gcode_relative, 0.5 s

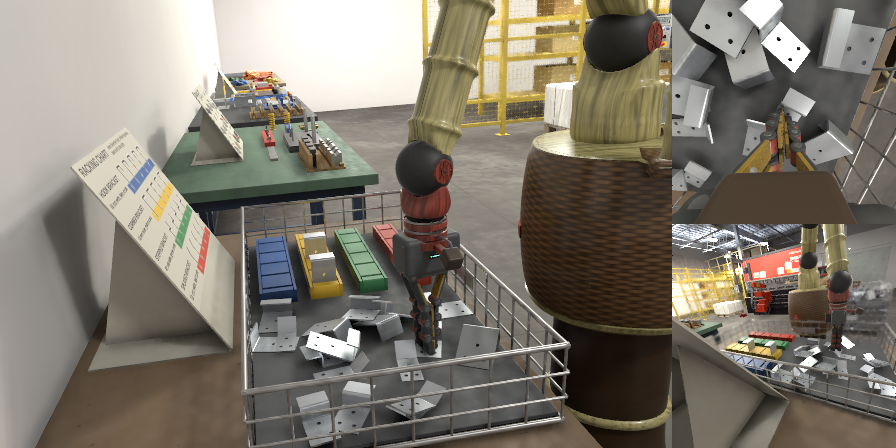R 354 407 36, -1 0 -100, -82 -57 1, 0. Base. Camera 264 1210 500, 26 -91 -31, -97 -25 -6

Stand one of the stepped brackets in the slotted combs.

G91 G1 X0.4 Y1.1 Z9.6 A-0.2 B0.0 C1.4 S0.0
